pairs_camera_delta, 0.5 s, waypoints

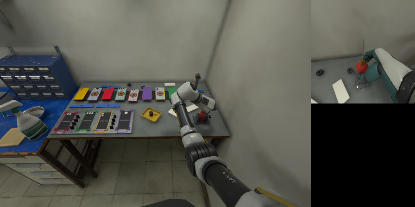R 296 15 787, 24 28 93, 89 32 -32, 35, tips 14 21 124, 24 70 125, 6 72 125, -10 42 57, -22 42 51. Base. Head -13 42. Camera 682, 0 -73 -69

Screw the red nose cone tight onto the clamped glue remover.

position x=+0 y=+0 z=+0 rotation rx=-0.2 ry=+10.3 rz=+9.2 grip=+3 thumb thumb_x=+0 thumb_y=-2 thumb_z=+0 index index_x=+0 index_y=+2 index_z=+0 middle middle_x=+0 middle_y=+2 middle_z=+0 ring ring_x=+0 ring_y=+0 ring_z=+0 little little_x=+0 little_y=+0 little_z=+0 | base forward=+0 left=+0 turn_left=+0.0
